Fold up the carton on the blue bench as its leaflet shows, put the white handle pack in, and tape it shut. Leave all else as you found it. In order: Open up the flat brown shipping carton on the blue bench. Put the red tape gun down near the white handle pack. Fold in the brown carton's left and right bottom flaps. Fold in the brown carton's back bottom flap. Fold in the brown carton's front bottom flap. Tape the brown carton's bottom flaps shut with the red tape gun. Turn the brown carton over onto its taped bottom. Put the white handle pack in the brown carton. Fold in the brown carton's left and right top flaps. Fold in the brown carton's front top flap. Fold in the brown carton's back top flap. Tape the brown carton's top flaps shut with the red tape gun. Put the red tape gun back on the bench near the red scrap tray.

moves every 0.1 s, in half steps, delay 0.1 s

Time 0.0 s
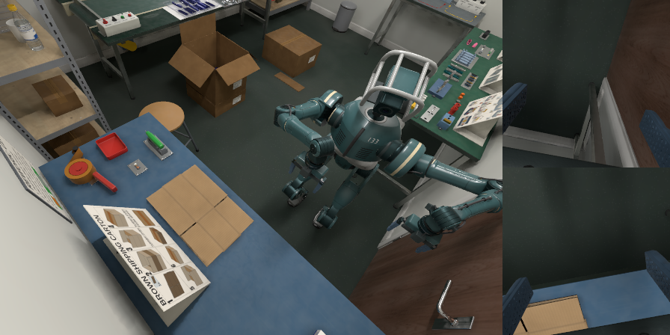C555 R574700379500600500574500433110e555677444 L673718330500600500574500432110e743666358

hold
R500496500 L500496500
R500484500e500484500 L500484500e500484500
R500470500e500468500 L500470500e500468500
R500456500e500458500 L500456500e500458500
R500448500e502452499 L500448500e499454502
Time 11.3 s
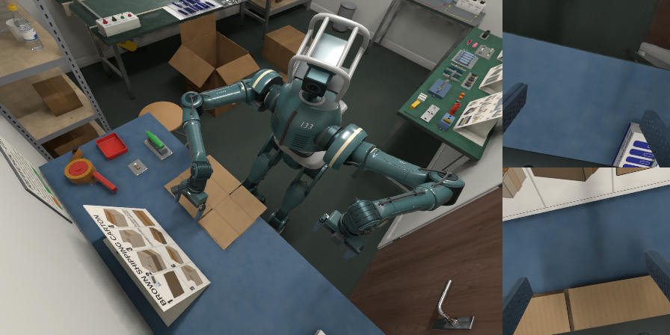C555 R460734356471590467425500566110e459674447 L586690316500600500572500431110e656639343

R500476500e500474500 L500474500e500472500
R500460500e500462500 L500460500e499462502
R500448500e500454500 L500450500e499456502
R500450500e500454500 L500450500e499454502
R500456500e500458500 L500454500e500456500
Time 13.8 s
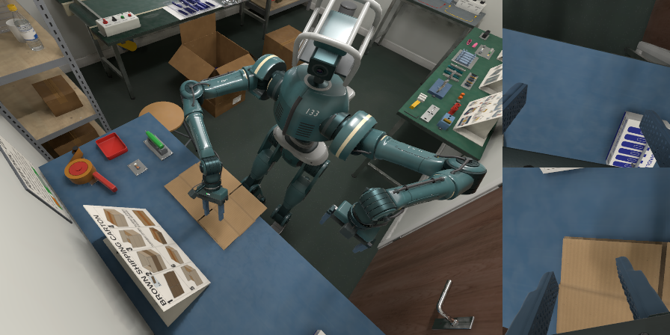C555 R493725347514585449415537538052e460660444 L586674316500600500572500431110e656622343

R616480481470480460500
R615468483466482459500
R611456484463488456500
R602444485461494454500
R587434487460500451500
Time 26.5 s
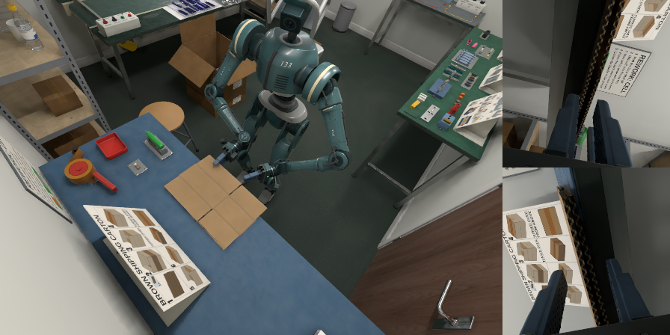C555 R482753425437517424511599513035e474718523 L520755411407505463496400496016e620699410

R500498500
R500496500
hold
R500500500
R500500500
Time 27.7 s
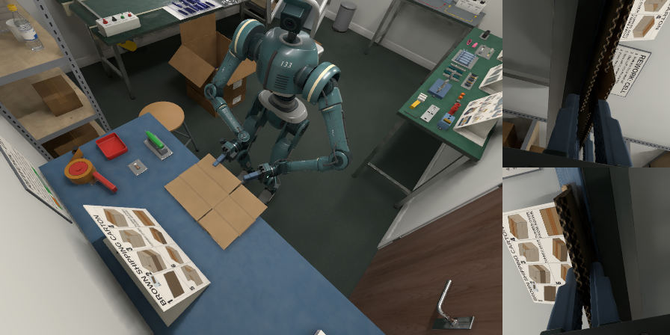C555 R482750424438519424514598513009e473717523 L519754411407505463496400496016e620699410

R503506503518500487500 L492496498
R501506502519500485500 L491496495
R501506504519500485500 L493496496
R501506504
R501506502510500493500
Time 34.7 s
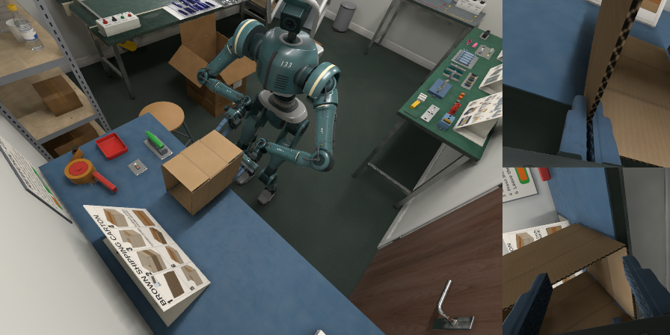C555 R485729459441536428525593526069e461713547 L505747405439542433424493565003e595693401

L500502500473498471500
L500502500473500471500
L500502500475500472500
L501504498475500472500
L501504498474498474500
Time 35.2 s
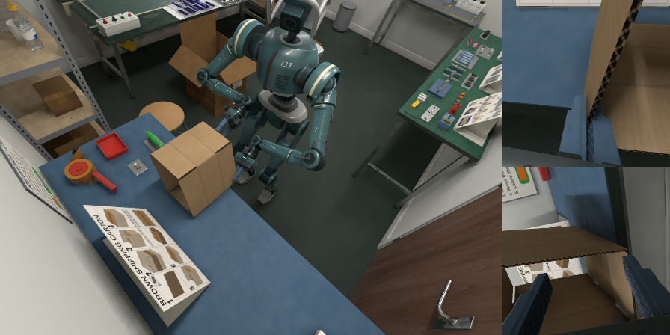C555 R485729459441536428525593526069e461713547 L505747405449539423427528562003e586695403

L501504498476498474500
L499504502479500478500
L498502501484500483500e473500507
L501500498499500498500
L504494495516500517500
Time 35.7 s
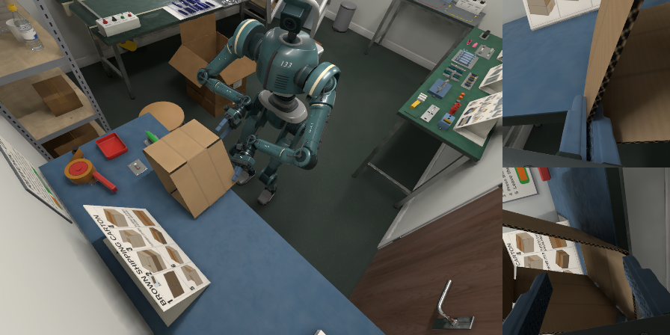C555 R485729459441536428525593526069e461713547 L505748405457533416435554554003e578696405

L508494494524500526500
R500500500 L508494494525500528500
L506494493525500528500
L506494493525500528500
L508496494524500526500
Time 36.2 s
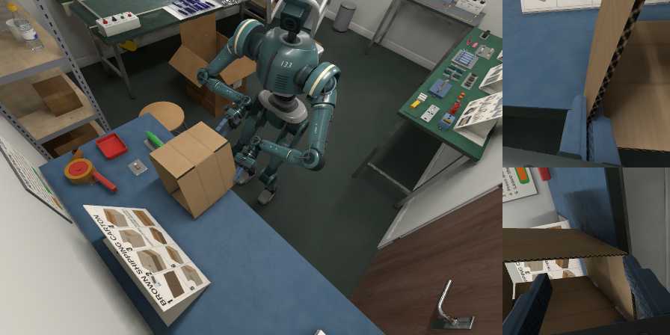C555 R485729459441536428525593526069e461713547 L506747403450539423427528562003e587694402

L508494494522500525500
L504496495514500516500
L501498498
hold
hold
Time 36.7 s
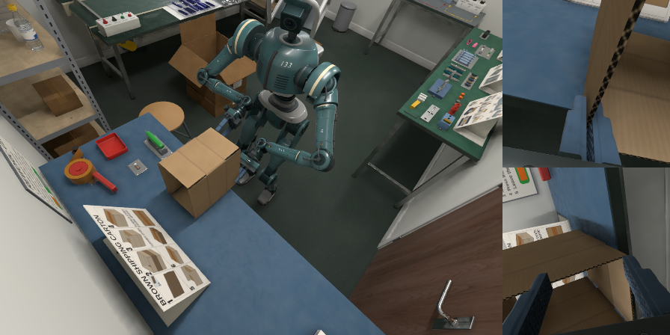C555 R485729459441536428525593526069e461713547 L508746402443542430424505565003e595692401

L487474517509492492500
L474446532519482485500e445488495
L466434538524478480500
L465438534524480480500
L465440529525480484500
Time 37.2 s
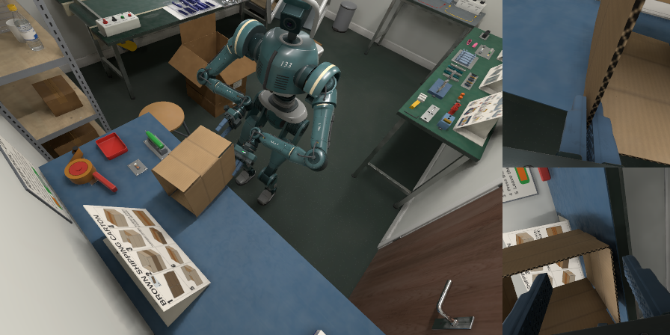C555 R485729459441536428525593526069e461713547 L503737407455555430418505557003e586690400

L462440525525478486500
L462442518525478486500
L461446514527478487500
L460448509526478489500e435472515
L462450504526478491500e440452508
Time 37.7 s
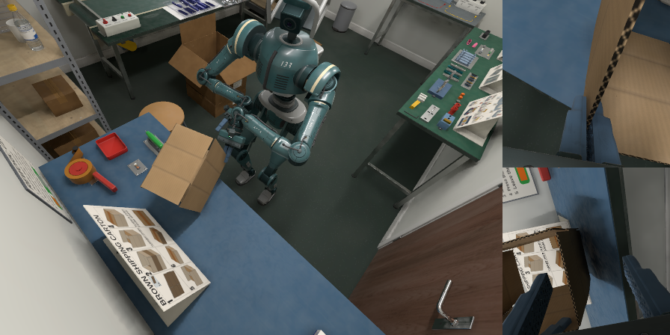C555 R485729459441536428525593526069e461713547 L493721413477576439409505541003e567687404

L463452500525476493500e448438502
L464454494526476495500e454434501
L465458490526476495500e463442504
L468460487526476497500e469446506
L472464482525474499500e476452506
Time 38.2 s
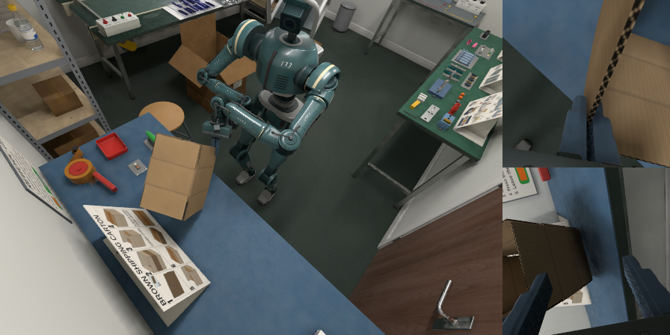C555 R485729459441536428525593526069e461713547 L483709413495590457402505521003e553672405

L475466478525474501500e480456505
L480470476525474501500e487456502
L482472474525474501500e489458503
L488474470524474503500e491466502
L492476469522472504500e496478501
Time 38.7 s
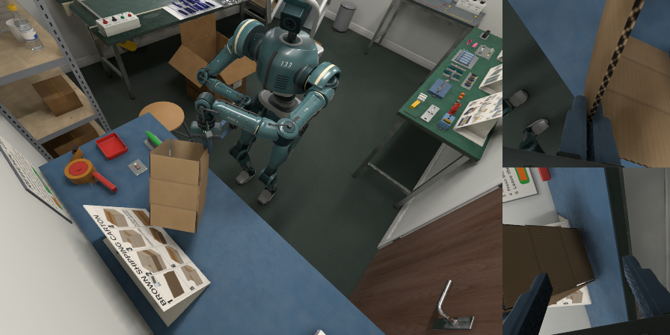C555 R485729459441536428525593526069e461713547 L477700407503598481400503498003e548660406

L499478468522472504500e498486499
L502482470522472504500e505492497
L507484469521472506500
L513486468521470508500
L519490468521470508500
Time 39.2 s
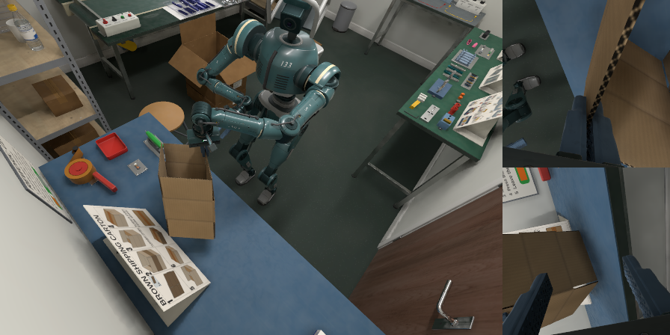C555 R485729459441536428525593526069e461713547 L476694399501600504404502473003e549656406

L523492469521470508500
L527494472520470510500
L532496476518470511500
L537498479517470513500
L540500482517470513500
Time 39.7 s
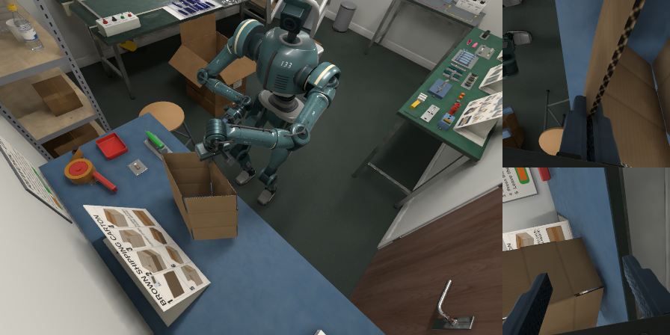C555 R485729459441536428525593526069e461713547 L483692391487597522415501447003e559660399

L543502487515470513500
L544504492513472512500
L528508496508482509500
L511512497
L500510500
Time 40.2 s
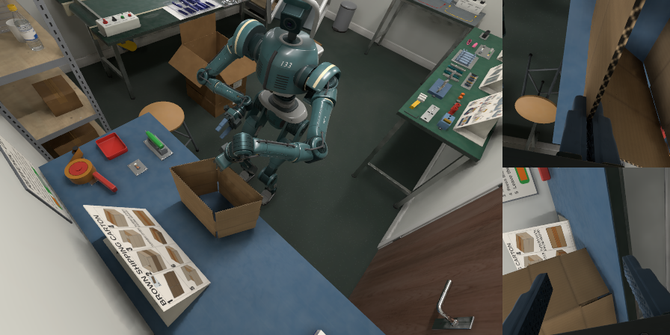C555 R485729459441536428525593526069e461713547 L493693388470591529431500428003e576669394

hold
hold
hold
L498502499500500500533
hold
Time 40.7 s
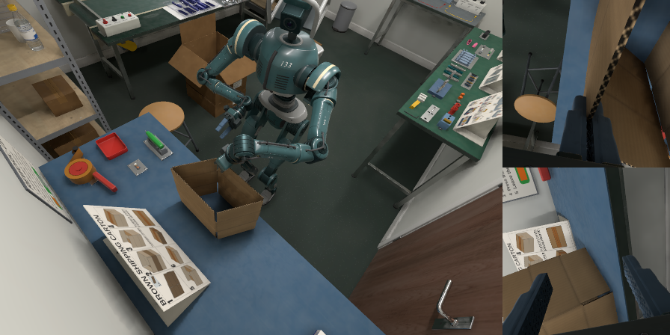C555 R485729459441536428525593526069e461713547 L493694388470591529431500428003e577669394

hold
hold
hold
hold
hold
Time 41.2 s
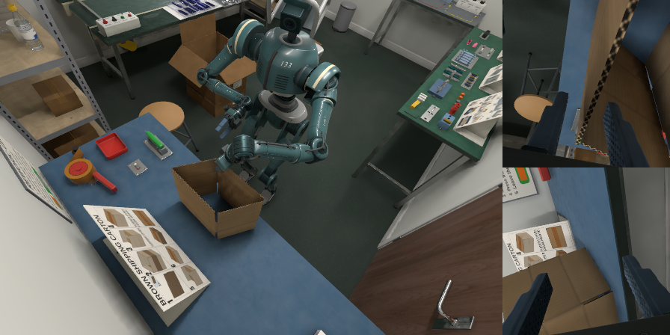C555 R485729459441536428525593526069e461713547 L493695388470591529431500428036e577669394

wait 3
L500496500
L502488499
L502484499
L502482499
L502482499
L502480499
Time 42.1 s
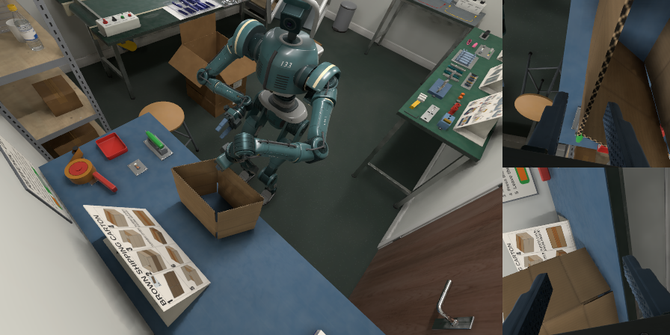C555 R485729459441536428525593526069e461713547 L493692388470591529431500428036e576668394

L502482499
L501482498
L501482496
L503482497
L502482499
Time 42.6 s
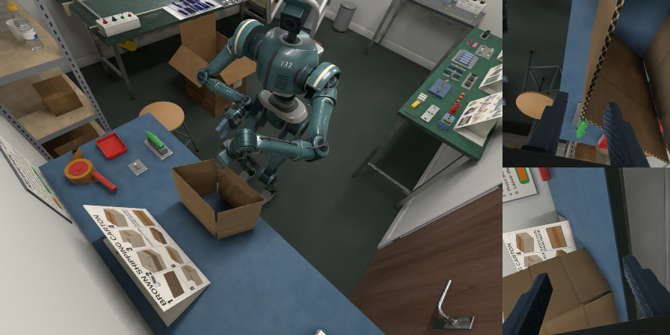C555 R485729459441536428525593526069e461713547 L494687387470591529431500428036e576666394

L502484499
L502484499
L502482499
L502480499e502486499
L501482498e502484499
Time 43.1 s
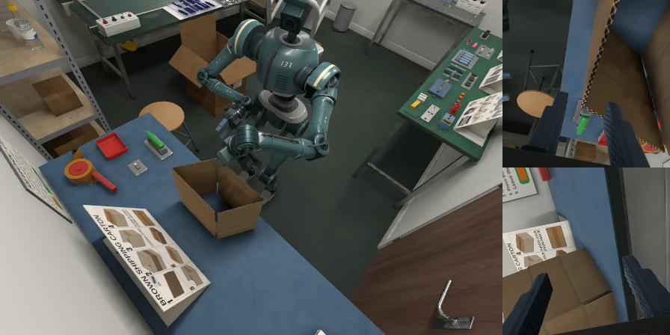C555 R485729459441536428525593526069e461713547 L495682387470591529431500428036e575663393

L503482497
L503482497
L502482499
L502482499
L501486498
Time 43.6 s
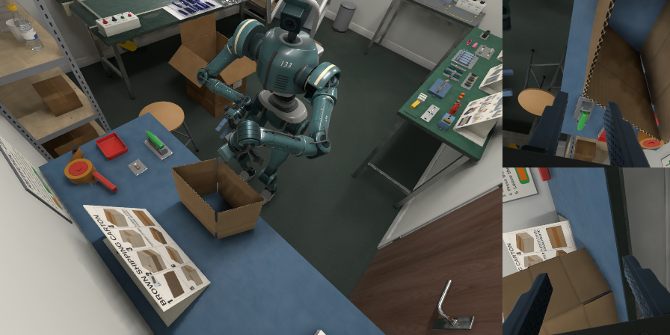C555 R485729459441536428525593526069e461713547 L495677386470591529431500428036e575660393

hold
hold
L500500500
hold
L493498479495486503524
L483496443485464508500
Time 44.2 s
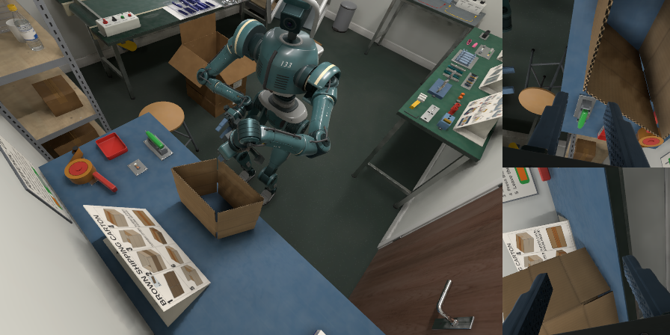C555 R485729459441536428525593526069e461713547 L495675385470591528432500427036e575659393

L479490413476448512500
L481484399473444513500
L484474396472444517500
L489466393471444521500
L496456391470448525500
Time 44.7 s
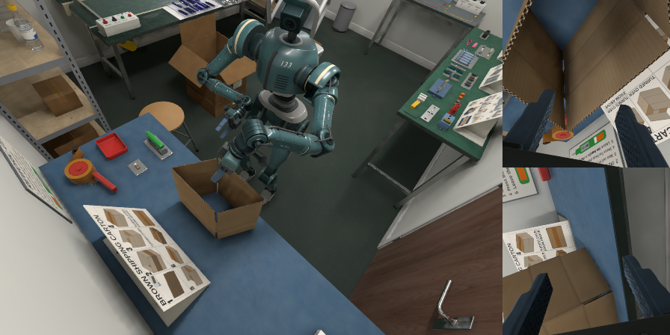C555 R485729459441536428525593526069e461713547 L490671361454588491473476407060e577657392

L503448388469450529500
L508438392466454532500
L512428398466458532500
L517420405465462534500e520488497
L521414412465468536500
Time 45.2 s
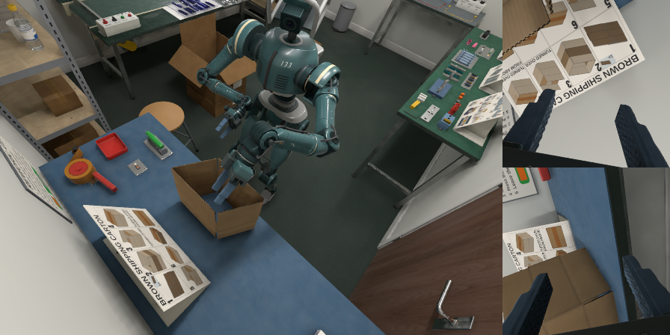C555 R485729459441536428525593526069e461713547 L492655333446565447522450416060e581655392

L525408420464474538500
L528402429464478538500
L530398440462484537500
L531392450460490539500
L531390463458496538500
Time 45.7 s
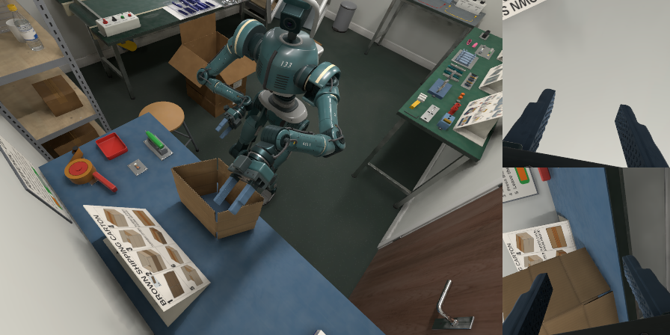C555 R485729459441536428525593526069e461713547 L498630314444524421556440442060e585653391

L532386476457504536500
L529388494456516531500e532498497
Re500500500 L528394512456528525500e546486499
L523420523464530517500
L515460519479522507500
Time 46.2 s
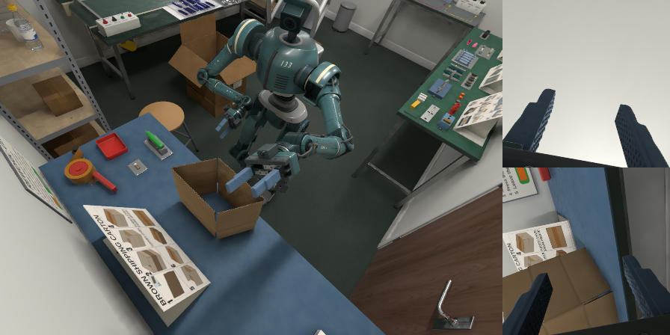C555 R485729459441536428525593526069e461712547 L506601312434477429567439457060e593652390

L504490514490514499500
L501498513495512496500
L503498511497512497500
L505500512497512497500
L503502511495512496500e522472504
